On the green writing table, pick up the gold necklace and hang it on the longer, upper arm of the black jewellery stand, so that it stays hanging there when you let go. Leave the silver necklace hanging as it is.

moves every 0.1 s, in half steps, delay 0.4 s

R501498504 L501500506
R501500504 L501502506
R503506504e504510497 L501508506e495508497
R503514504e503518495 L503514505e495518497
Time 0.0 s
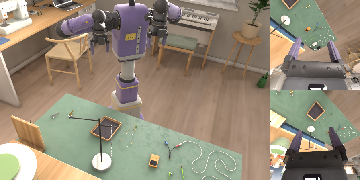C538 R460643505500600500592500539068e413620521 L529621489500600500592500539068e553597535

R501522504e503526495 L503522505e493526497
R501528504e501534496 L501530506e493532497
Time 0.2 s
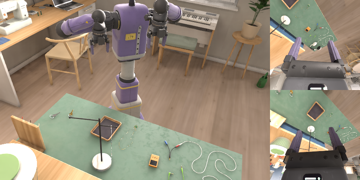C538 R460643504500600500592500539068e413620521 L529621489500600500592500539068e553597535

R501534504e503540495 L501536506e495538497
R501542504e501544496 L501542506e497544496
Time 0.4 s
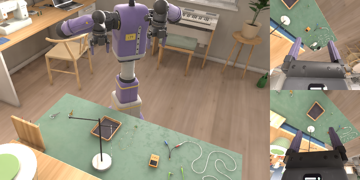C538 R460644505500600500592500539068e413621521 L529622489500600500592500539068e553598535

R501548504e500546498 L501548506e501548496
R503554504e498546500 L501554504e503552495
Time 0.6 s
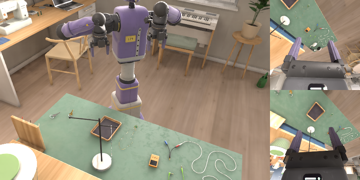C538 R460648505500600500592500539068e413626521 L529626489500600500592500539068e553603535

R503548504e500544498 L501548504e501548494
R501538504e502540498 L501540506e499542496
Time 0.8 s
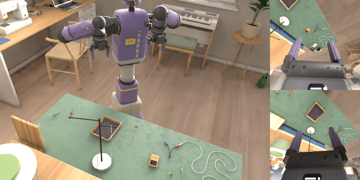C538 R460652505500600500592500539068e413628521 L529630489500600500592500539068e553605535

R501536504e501540496 L501540506e497540496
R501538504e503544495 L501540506e497542496
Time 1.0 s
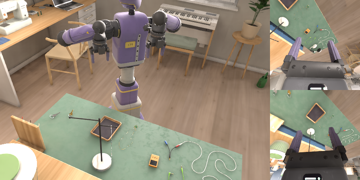C538 R461659504500600500592500539068e413635521 L529637489500600500592500539068e555613534

R501540504e503544495 L503540504e497544495
R501538504e503544493 L503540504e497542495
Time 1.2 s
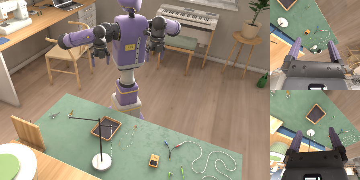C538 R461664504500600500592500539068e413639521 L529642489500600500592500539068e555618534

R501540504e503544493 L501542506e499544494
R502542502e501544496 L501542506e499544494
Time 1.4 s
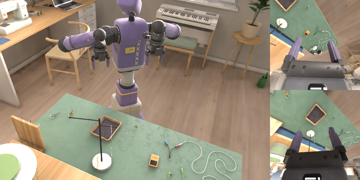C538 R460668505500600500592500539068e413644521 L529647489500600500592500539068e555622534

R502544502e501544496 L501544504e499546494
R501540504e503544495 L501542504e499544494
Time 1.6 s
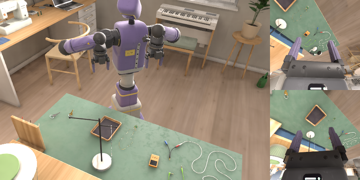C538 R460673505500600500592500539068e413649521 L529651489500600500592500539068e556627533

R501536504e503542495 L501538506e499542494
R501536504e503542493 L501536506e499540494
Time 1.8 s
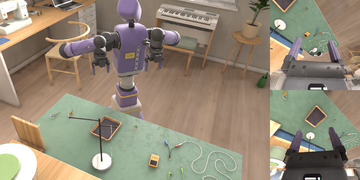C538 R461678504500600500592500539068e413653521 L529656489500600500592500539068e556632533

R501538504e501540496 L501538504e499540494
R501536504e501538496 L501538504e499538494
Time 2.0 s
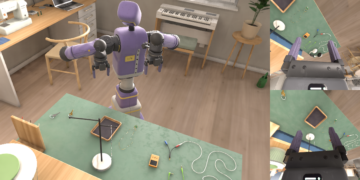C538 R461681504500600500592500539068e413656521 L529660489500600500592500539068e557634533

R501536504e501538496 L503538504e499538494
R501536504e503540493 L503536504e499540494
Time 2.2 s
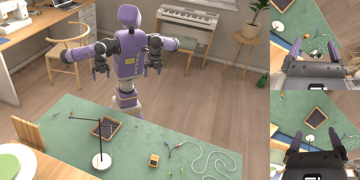C538 R461687504500600500592500539068e413662520 L529665489500600500592500539068e557641532

R500538502e501540496 L501538506e501540494
R500538502e501538496 L501538506e501540494
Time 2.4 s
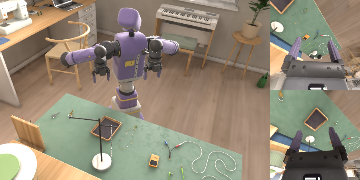C538 R461691504500600500592500539068e413666521 L529669489500600500592500539068e558645532

R501534504e503540493 L501536504e499538494
R501536504e503540493 L501536504e499540494
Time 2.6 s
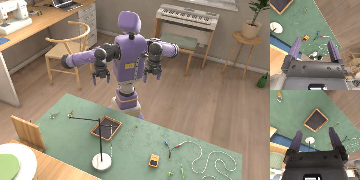C538 R461694504500600500592500539068e412668521 L530673489500600500592500539068e558647532

R501538504e501540496 L501538504e501542494
R501538504e501538496 L501538504e501540494
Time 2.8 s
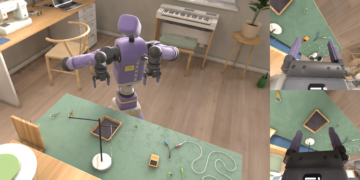C538 R460699504500600500592500539068e412674521 L530678489500600500592500539068e559654531

R501536504e503538495 L501538506e501538494
R501540504e501538496 L501540506e503542493
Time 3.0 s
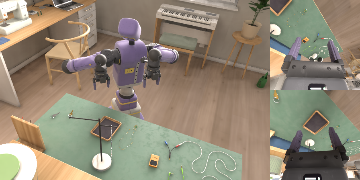C538 R460704504500600500592500539068e412679520 L529682489500600500592500539068e559658531

R500540502e503540495 L501540504e501542494
R502542500502500502500e504544491 L501540504e500542492
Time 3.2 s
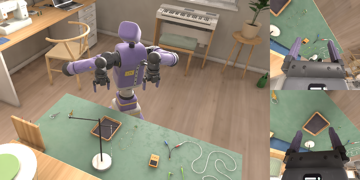C538 R461707504500600500592500539068e412681521 L529685489500600500592500539068e559660530

R502540500e506544489 L501536504e501540494
R502540500502500502500e506544489 L503534504e501540494
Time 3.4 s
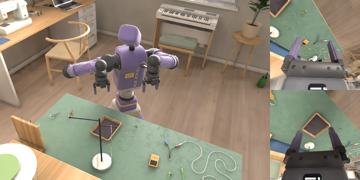C538 R461712505500600500592500539068e412687521 L529691489500600500592500539068e561667530

R502536500502500502500e507546484 L501532506e499538494
R502528500502500502500e509546482 L501526506e497534495
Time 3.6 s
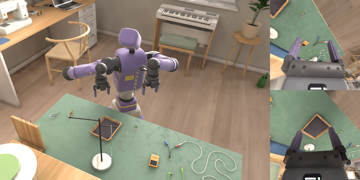C538 R461717504499600501592500539068e412691520 L529695489500600500592500539068e561672529

R502520502e505532487 L501518504e497524495
R500514502e503516493 L501510504
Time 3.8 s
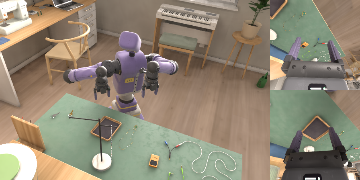C538 R461722504499600502592500539068e412695519 L529699489500600500592500539068e562676529

R501506504
hold
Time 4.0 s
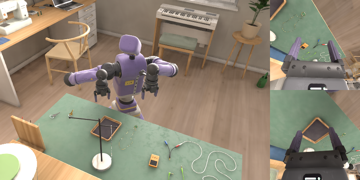C538 R461725503499600503592500539068e413700518 L529702489500600500592500539068e562679528

hold
hold
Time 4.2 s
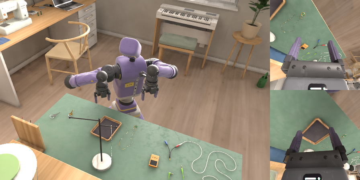C538 R461727503498600503592500539068e413702518 L529703489500600500592500539068e562681528

R507502493500496500460
R513504483500490500460
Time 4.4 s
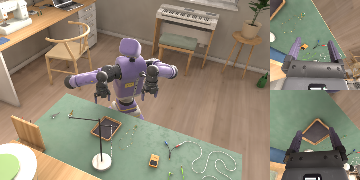C538 R461727503498600503592500539068e413702518 L529703489500600500592500539068e562681528

R520508467500480500460e527518460
R527512454500474498471e529512460
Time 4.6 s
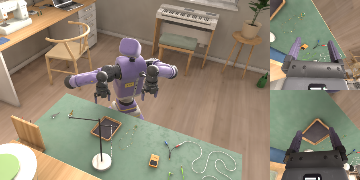C538 R461727503498600503592500539068e413702518 L529704489500600500592500539068e562681528

R533514442498470498500e534514456
R534514438498466498500e540512455
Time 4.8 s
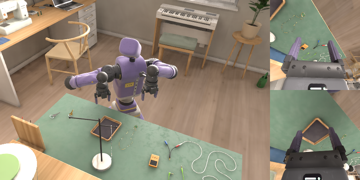C538 R462727501498600503591500542052e415704515 L529704489500600500592500539068e562681528

R536514438498464498500e544512456
R538514435498464498500e547508458
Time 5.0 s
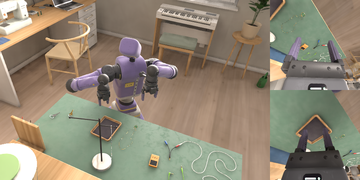C538 R465729496498600504586499551028e418705511 L529704489500600500592500539068e562681528

R538514435498464498500e545500462
R536514436496464499500e541492469
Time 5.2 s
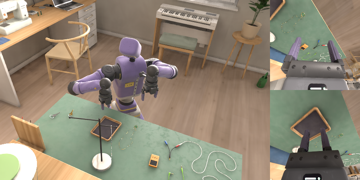C538 R469731489498600504579499561028e422706506 L529704489500600500592500539068e562681528

R536514436496466499500e543488471
R536514436495466497500e544484473
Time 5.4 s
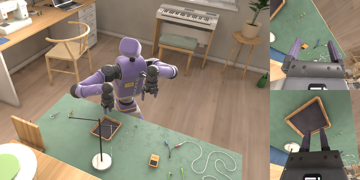C538 R472732483498600504572499569023e425707503 L529704489500600500592500539068e562681528

R536514436495464497500e551486471
R536514436496464499500e558494472
